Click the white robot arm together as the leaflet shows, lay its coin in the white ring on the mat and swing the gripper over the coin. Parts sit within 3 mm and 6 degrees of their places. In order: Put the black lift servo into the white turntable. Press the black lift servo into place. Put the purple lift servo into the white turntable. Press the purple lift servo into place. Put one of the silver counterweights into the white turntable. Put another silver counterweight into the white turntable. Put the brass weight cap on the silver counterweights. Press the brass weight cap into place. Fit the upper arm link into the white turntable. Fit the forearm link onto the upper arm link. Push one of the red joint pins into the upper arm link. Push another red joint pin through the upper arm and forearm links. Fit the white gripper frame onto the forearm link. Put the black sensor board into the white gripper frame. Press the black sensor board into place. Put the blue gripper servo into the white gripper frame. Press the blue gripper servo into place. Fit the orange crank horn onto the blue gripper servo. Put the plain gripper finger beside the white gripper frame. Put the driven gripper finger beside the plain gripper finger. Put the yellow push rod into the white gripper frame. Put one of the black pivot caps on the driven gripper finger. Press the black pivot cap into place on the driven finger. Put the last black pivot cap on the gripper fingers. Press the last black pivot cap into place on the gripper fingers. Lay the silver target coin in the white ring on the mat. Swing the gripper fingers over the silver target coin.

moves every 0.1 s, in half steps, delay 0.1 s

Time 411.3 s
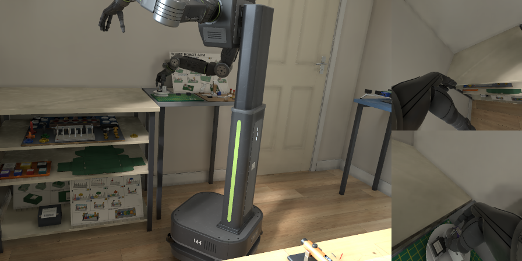C517 R449583760481597487435497576018t513518604i513561606m505536562r492534555l482533550e546546727 L416502609500600500587500450081t513510603i518411604m503410605r489410602l476412586e479483540

hold
R510492503t500498500i500502499
R522484502500500498500
R546480504
R570482505502502498500
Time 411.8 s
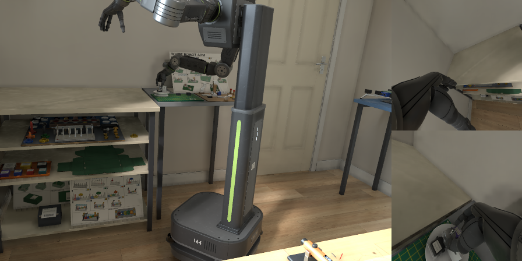C517 R450582760481597487435497576020t513517604i513562605m505536562r492534555l482533550e546546727 L416502609500600500587500450081t513510603i518411604m503410605r489410602l476412586e479483540

R598486507502502496500
R622490508502502496500
R644492510505502494500
R660494511505504494500
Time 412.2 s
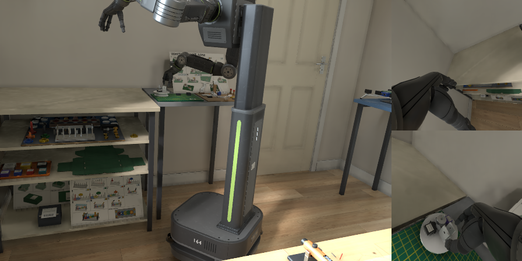C517 R463579761483598489436497577021t513516604i513563605m505536562r492534555l482533550e558547727 L416502609500600500587500450081t513510603i518411604m503410605r489410602l476412586e479483540

R672496512505504492500
R678498511505504490500
R680498511505504490500e660444485
R680500511507504491500e657432479
